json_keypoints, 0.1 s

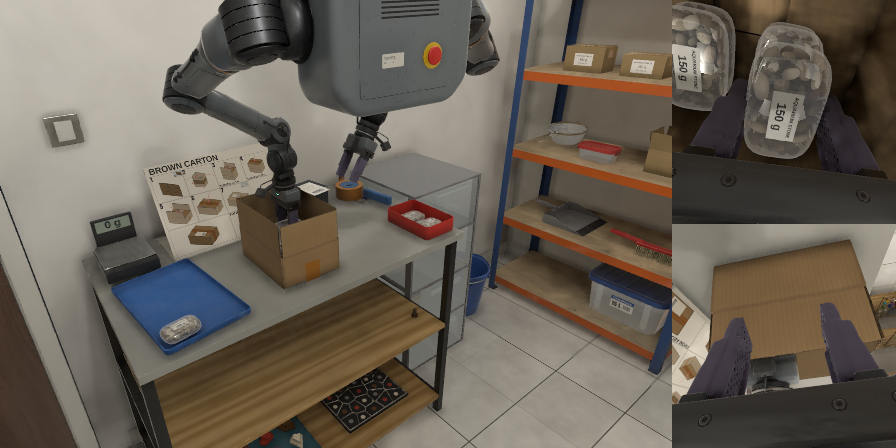R 336 -139 226, -4 53 -85, -100 -6 0, 57. L 376 58 99, -1 0 -100, 100 6 -1, 55. Base. Camera -770 594 714, 76 -47 -44, -54 -84 -3
{"right": {"points": [340.6, -202.0, 327.4, 374.6, -136.1, 225.6, 298.0, -141.0, 225.8]}, "left": {"points": [376.8, 57.2, 218.6, 413.7, 60.1, 98.4, 338.6, 55.3, 98.8]}, "base": [0.0, 0.0, 0.000]}

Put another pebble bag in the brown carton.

{"right": {"points": [341.1, -202.3, 327.4, 375.1, -136.3, 225.7, 298.5, -141.2, 225.8]}, "left": {"points": [376.6, 58.7, 200.6, 406.5, 61.0, 80.6, 346.4, 57.1, 80.6]}, "base": [0.1, -0.1, 0.000]}
